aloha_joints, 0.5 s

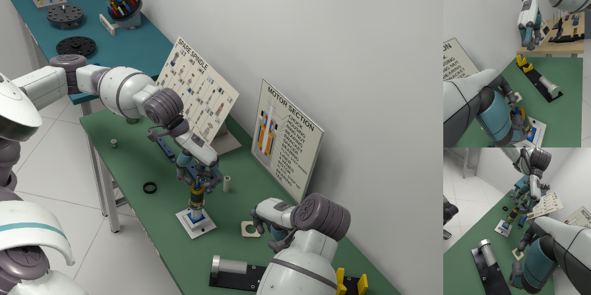R joints 75 55 -27 107 101 -93 -46, 639 -286 218, 0 1 -100, 4 100 1, 12, tips 24 35 133, 26 81 135, 9 55 93. L joints 95 44 -66 125 68 -66 37, 591 -23 183, -15 -18 -97, -72 70 -2, 16, tips 24 -32 133, 26 -84 135, 9 -55 93. Torso joints 390. Base. Camera 162 -707 1143, 42 57 -70, 84 -54 7
[1.666, 0.769, -1.158, 2.188, 1.186, -1.148, 0.650, 0.14, 0.024, -0.032, 0.133, 0.026, -0.084, 0.135, 0.009, -0.055, 0.093, 1.309, 0.962, -0.476, 1.866, 1.759, -1.618, -0.806, 0.10, 0.024, 0.035, 0.133, 0.026, 0.081, 0.135, 0.009, 0.055, 0.093, 0.390, 0.000, 0.000, 0.000]

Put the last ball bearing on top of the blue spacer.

[1.727, 0.767, -1.108, 2.192, 1.269, -1.206, 0.657, 0.14, 0.024, -0.032, 0.133, 0.026, -0.084, 0.135, 0.009, -0.054, 0.092, 1.310, 0.962, -0.476, 1.866, 1.758, -1.618, -0.806, 0.11, 0.024, 0.034, 0.133, 0.026, 0.081, 0.135, 0.009, 0.055, 0.092, 0.390, 0.000, 0.000, 0.000]
